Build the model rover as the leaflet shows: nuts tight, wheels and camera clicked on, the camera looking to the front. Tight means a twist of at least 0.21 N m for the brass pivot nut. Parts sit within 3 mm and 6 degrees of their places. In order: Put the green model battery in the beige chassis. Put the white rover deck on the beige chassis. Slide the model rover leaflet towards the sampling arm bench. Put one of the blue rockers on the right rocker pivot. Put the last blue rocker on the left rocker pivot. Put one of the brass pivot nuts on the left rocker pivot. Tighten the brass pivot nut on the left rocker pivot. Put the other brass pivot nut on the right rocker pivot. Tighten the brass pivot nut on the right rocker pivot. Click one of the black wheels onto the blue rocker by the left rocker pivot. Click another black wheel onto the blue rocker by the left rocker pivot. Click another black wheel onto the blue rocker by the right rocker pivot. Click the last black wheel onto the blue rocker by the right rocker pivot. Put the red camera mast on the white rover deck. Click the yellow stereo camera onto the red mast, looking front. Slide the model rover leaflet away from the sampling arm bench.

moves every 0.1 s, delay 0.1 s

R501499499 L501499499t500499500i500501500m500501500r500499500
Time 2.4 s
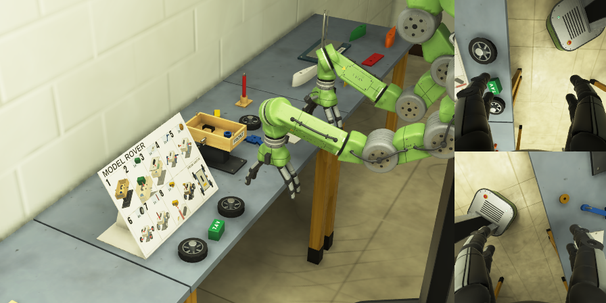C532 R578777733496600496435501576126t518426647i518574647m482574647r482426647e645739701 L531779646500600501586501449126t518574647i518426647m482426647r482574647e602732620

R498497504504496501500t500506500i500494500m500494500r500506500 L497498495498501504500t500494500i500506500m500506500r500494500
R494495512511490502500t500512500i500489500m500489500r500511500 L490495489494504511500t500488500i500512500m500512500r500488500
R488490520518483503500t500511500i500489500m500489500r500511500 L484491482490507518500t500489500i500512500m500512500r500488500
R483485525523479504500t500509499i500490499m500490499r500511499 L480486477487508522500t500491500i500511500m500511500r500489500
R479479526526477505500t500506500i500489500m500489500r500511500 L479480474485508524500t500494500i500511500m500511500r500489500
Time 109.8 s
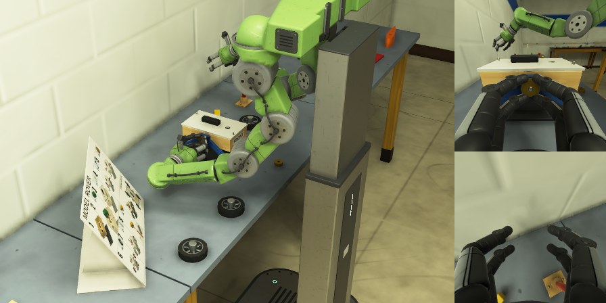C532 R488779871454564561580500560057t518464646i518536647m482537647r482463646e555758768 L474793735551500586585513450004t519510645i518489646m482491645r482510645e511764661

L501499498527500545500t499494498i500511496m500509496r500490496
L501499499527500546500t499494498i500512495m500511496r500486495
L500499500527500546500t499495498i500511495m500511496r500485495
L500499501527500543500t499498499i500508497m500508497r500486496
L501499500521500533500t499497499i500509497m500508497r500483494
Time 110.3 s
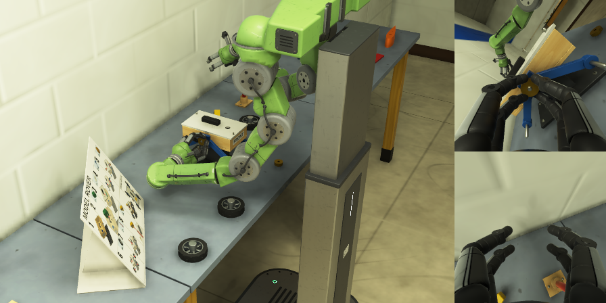C532 R488779871454564561580500560057t518464646i518536647m482537647r482463646e555758768 L474793735551501586534592479003t519509645i518490646m482492646r482511646e512768661

L501500499514500522500t499495498i500509496m500508496r500490496
L501500499510500517500t499497499i500507497m500506497r500493497
L501500499509500515500t499499499i500505498m500503498r500495498
L501500499509500515500i500504498r500496498
L501499499509500516500m500503499
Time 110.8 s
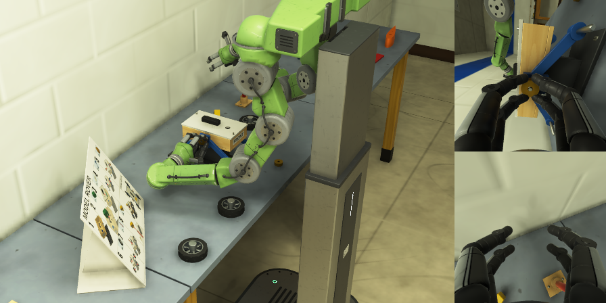C532 R488779871454564561580500560057t518464646i518536647m482537647r482463646e555758768 L474793734551500586504600497004t519509645i518489646m482491646r482510646e512768661

L501499499510500518500t499497499i500507497m500506498r500494497
L501500499512500521500i500508497r500492497
L501500499514500522500m500506497
L501500499514500523500t499496498i500510496m500508496r500491496
L501500499514500523500t499495498i500511496m500509496r500489496
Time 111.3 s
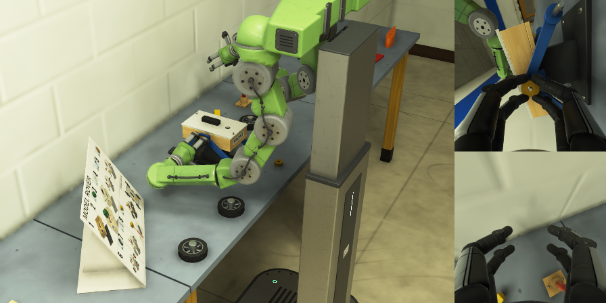C532 R488779871454564561580500560057t518464646i518536647m482537647r482463646e555758768 L474793735551500586470594518003t519508645i518489646m482491645r482511646e513769661

L501500499513500523500t499495498i500512495m500510496r500488495
L501500498513500523500
L501500498513500522500
L501500498510500517500r500489495
L501501498507500512500t498498499i500511496m500505497r500491496
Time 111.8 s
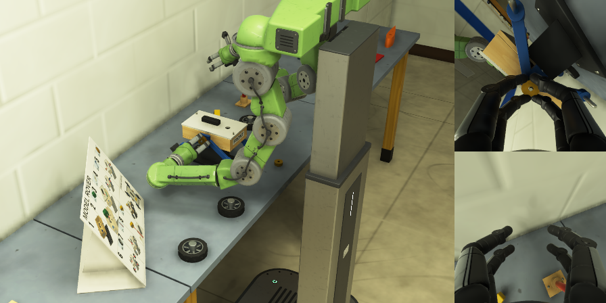C532 R488779871454564561580500560057t518464646i518536647m482537647r482463646e555758768 L474793735551500586437568537002t521506644i518488646m482495644r482509645e513770661

L500501498505500509500t498500500i500509497m500502499r500493498
L500501498505500508500t497501501i500507498m500500499r500496499
L500501498505500508500t497502501i500506498m500498500r500497499
L500501498505500508500t497504501i500505498m500496500r500499499
L501501498504500508500i500504498m500495501
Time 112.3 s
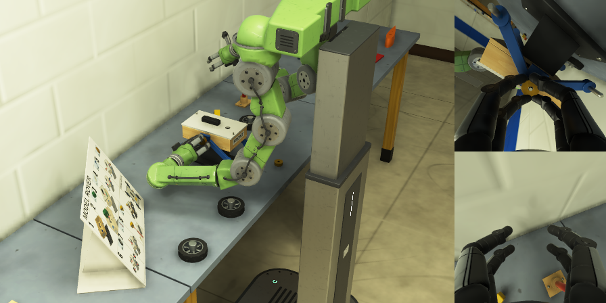C532 R488779871454564561580500560057t518464646i518536647m482537647r482463646e555758768 L474793735551500586428554543002t521505644i518487647m482496644r482509646e513771661

L501501498504500508500t497505502i500504499r500500499
L500501498505500508500t497504502i500505499m500496502r500498500
L500501498505500508500t497501501i500510497m500500499r500494498
L500501498505500509500t497501500i500512496m500501499r500492497
L500500499500500500500t497503501i500509497m500499500r500494498
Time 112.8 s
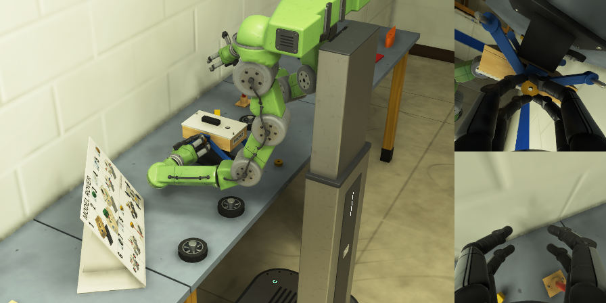C532 R488779871454564561580500560057t518464646i518536647m482537647r482463646e555758768 L474793735551500586422541547001t522504643i518487647m482497644r482510646e513771661

Lt497502501i500510497m500500501r500493498
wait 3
Lm500500499
L500500499t498503501i500508497m500498500r500495498
L500500498t498508502i500502498m500492501r500501499
Lt498513502i500495499m500486502r500507500
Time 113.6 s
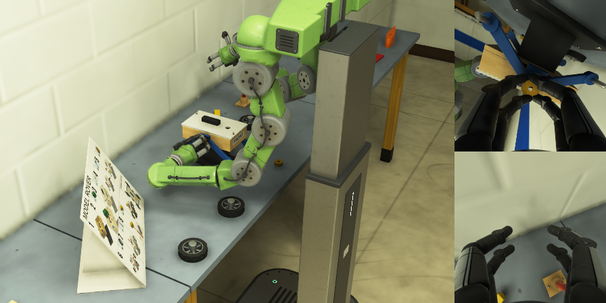C532 R488779871454564561580500560057t518464646i518536647m482537647r482463646e555758768 L474793735551500586422543546002t522505644i518487647m482497644r482510646e513771661

L499500498t498514503i500494500m500484503r500509501
L499500497t497516503i500493500m500482503r500509501
Lt497517504m500481504r500505500
Lt498508502i500498500m500492501r500502500
Lt499500500m500500501
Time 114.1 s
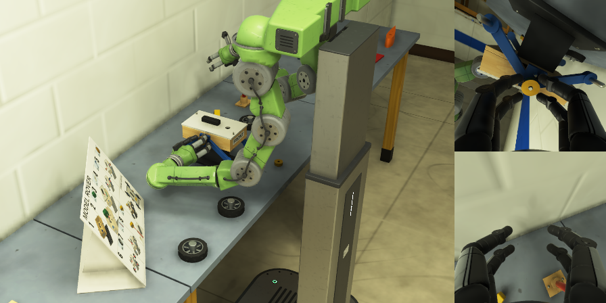C532 R488779871454564561580500560057t518464646i518536647m482537647r482463646e555758768 L474793734551500586422542546026t519522647i518480646m482478647r482519646e513771661

Lt500497500i500501500m500503500
Lm500504500
L498499494t500498500
L492499485499500499500
L486497474494497495500
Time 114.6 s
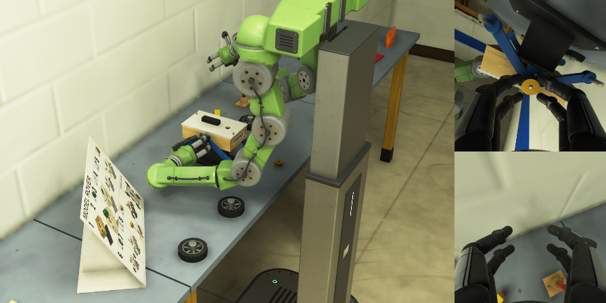C532 R488779871454564561580500560057t518464646i518536647m482537647r482463646e555758768 L473793733551500586422543546023t518519647i518481646m482481647r482520646e513771661

L482493466487493488500
L482489462481490482500
L483486462479488479500
L483485463479486477500
L483484463480484476500
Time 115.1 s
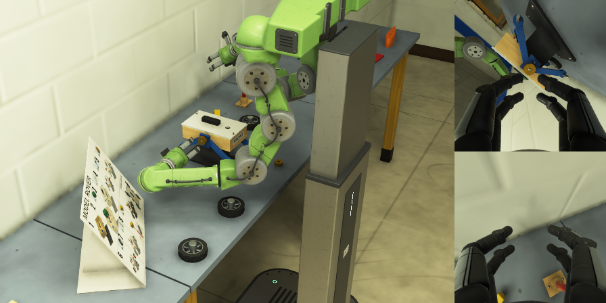C532 R488779871453564561580500560057t518464646i518536647m482537647r482463646e555758768 L463788715538513591432571518022t518519647i518481646m482481647r482520646e515769660

L482484462481482475500
L482483460482480474500
L482483459483479473500
L482483458484477473500
L482484457485475473500
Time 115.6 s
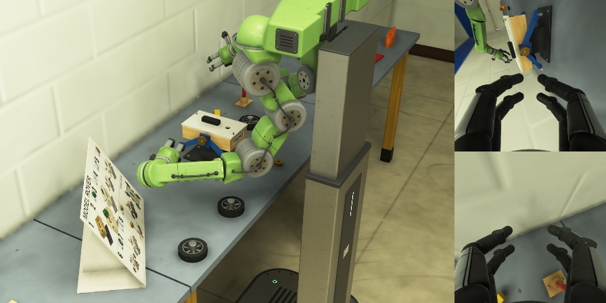C532 R488779871453564561580500560057t518464646i518536647m482537647r482463646e555758768 L453781695515532594473593473022t518519647i518481646m482481647r482520646e517762659

L484485457487473474500
L485487456489471474500
L486489456490470475500
L487490456492470476500
L488491455494469477500
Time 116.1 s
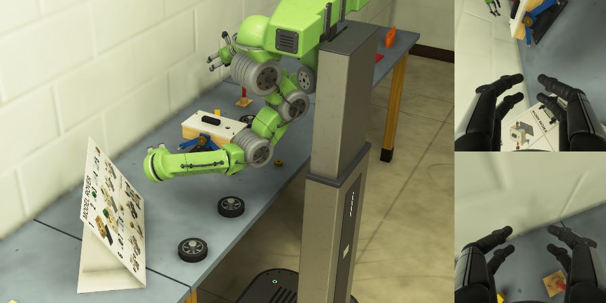C532 R488779871454564561580500560057t518464646i518536647m482537647r482463646e555758768 L444775672488550586535583456022t518519647i518481646m482481647r482520646e516754659

L488492455496467478500
L489494455497466479500
L490494455498465481500
L490494455499464482500
L491495455500463483500
